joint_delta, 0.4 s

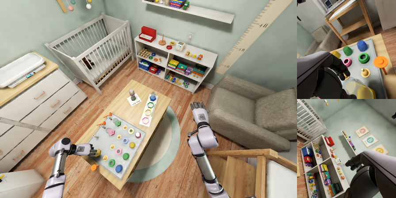R joints -25 12 128 -25 -43 16, 408 -370 1163, 42 -38 -82, 89 2 45, 96, tips 15 -12 123, 26 105 124, 5 106 125, -16 106 122, -40 102 103. L joints 3 33 71 68 -93 -115, 320 430 919, -1 0 -100, 20 98 0, 42, tips 15 -18 125, 23 -75 125, 5 -74 125, -11 -40 66, -27 -37 59. Torso joints 784. Base. Camera 224 -13 1800, 48 -9 -87, -19 -98 0

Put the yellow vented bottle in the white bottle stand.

R500501500500500501500 L510489474486506483479t501498500i500506500m500505500r500500500l500500500 B500500500
